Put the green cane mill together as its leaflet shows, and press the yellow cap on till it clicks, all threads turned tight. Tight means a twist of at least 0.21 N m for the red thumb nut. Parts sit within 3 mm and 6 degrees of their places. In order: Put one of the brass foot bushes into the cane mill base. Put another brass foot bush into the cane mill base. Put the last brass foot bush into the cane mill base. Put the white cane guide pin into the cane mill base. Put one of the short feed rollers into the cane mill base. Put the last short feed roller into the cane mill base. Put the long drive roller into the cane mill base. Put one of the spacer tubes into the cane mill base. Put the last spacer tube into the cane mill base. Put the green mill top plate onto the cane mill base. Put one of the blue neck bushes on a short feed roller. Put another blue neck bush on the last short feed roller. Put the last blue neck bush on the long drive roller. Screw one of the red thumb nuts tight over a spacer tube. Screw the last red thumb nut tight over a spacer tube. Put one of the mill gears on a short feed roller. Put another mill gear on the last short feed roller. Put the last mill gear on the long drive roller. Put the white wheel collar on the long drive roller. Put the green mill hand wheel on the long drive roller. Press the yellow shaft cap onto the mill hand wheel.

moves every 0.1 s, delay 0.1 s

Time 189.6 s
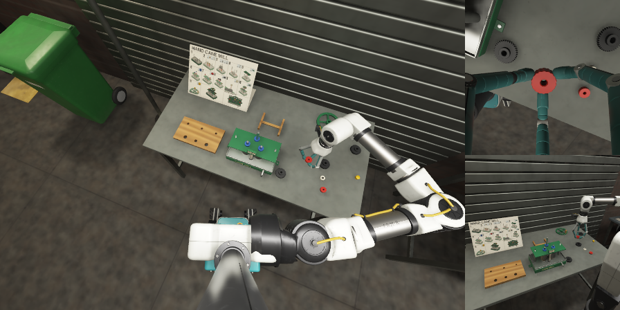C569 R589733342500600500591500459025t500482699i518511699m484510699e640651268

R462478554501484500500e478485561
R458481552501484500500e474484561
R454482550501485500500e470484560
R451485547501485500500
R448487544501485500500
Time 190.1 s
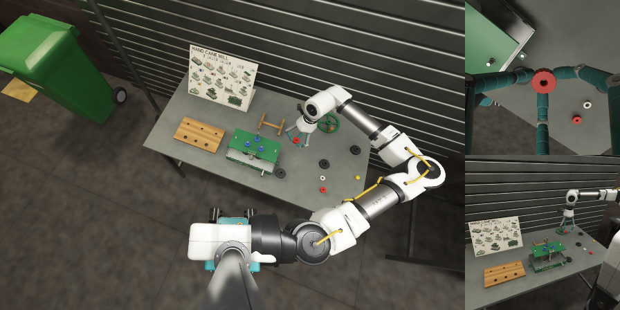C569 R573726364500600499598500480025t500482699i518511699m484510699e631646294

R445489540501484500500
R441490536501484500500
R438491531501484500500
R436491526501484500500e457496542
R434491519501484500500e456494538
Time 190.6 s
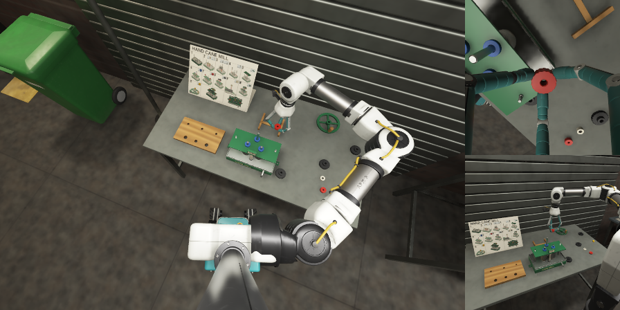C569 R551723380500600500600500502025t500482699i518511699m484510699e615643316

R432491511501484500500e456493534
R431492502501484500500
R431494494501484500500
R433500484500484501500
R437509477500484501500
